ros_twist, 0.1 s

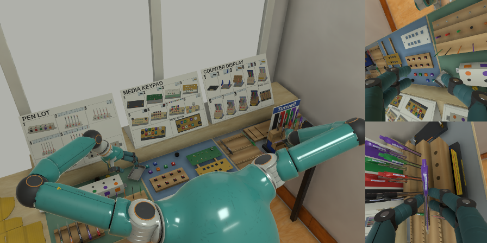R 330 -622 152, 59 -44 -67, -74 2 -67, 6, tips 0 -11 145, 12 11 147, -12 11 147. L 421 160 234, 1 -50 -86, 33 82 -47, 50, tips 0 34 145, 12 -33 147, -12 -32 146. Base. Camera -542 394 1259, 69 -35 -63, -45 -89 0

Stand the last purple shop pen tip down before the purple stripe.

right_twist: {linear: {x: -0.019, y: -0.124, z: 0.037}, angular: {x: -1.35, y: 0.02, z: 0.63}}
right_gripper: {position: 0.000}
right_thumb: {thumb_x: 0.000, thumb_y: 0.000, thumb_z: 0.000}
right_index: {index_x: 0.000, index_y: 0.000, index_z: 0.000}
right_middle: {middle_x: 0.000, middle_y: 0.000, middle_z: 0.000}
left_twist: {linear: {x: 0.000, y: 0.000, z: 0.000}, angular: {x: 0.00, y: 0.00, z: 0.00}}
left_gripper: {position: 0.050}
left_thumb: {thumb_x: 0.000, thumb_y: 0.000, thumb_z: 0.000}
left_index: {index_x: 0.000, index_y: 0.000, index_z: 0.000}
left_middle: {middle_x: 0.000, middle_y: 0.000, middle_z: 0.000}
cmd_vel: {linear: {x: 0.000, y: 0.000}, angular: {z: 0.00}}
